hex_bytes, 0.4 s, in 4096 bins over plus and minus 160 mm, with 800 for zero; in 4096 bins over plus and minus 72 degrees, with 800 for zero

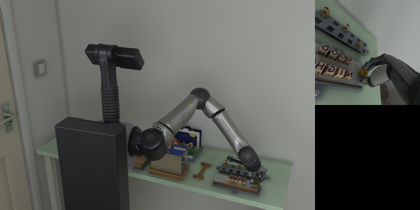R 407 874 1314, 0 100 1, 76 0 64, 19, tips 12 23 105, 20 54 105, 5 55 105, -8 35 47. Base. Camera 917, 0 36 93, 100 1 0

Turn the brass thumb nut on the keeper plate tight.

7F97F88088037FED35F188168027F680080080080080080080080D7F7800800800
